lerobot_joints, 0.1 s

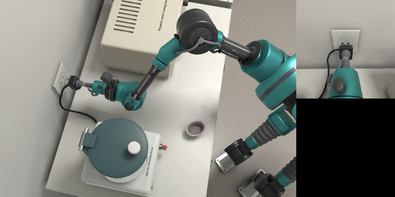R joints -17 137 5 92 -164 65 126, 549 -560 130, 67 -75 0, -73 -65 24, 0. Torso joints 363. Camera 608 -105 1037, -21 -29 -93, -81 59 0
{"j1.pos": -16.7, "j2.pos": 136.9, "j3.pos": 4.7, "j4.pos": 91.7, "j5.pos": -163.7, "j6.pos": 65.3, "j7.pos": 125.8, "grip.pos": 0, "t1.pos": 362.5}

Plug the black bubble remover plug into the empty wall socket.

{"j1.pos": -16.6, "j2.pos": 136.8, "j3.pos": 4.7, "j4.pos": 91.8, "j5.pos": -163.9, "j6.pos": 65.5, "j7.pos": 125.9, "grip.pos": 0, "t1.pos": 362.5}
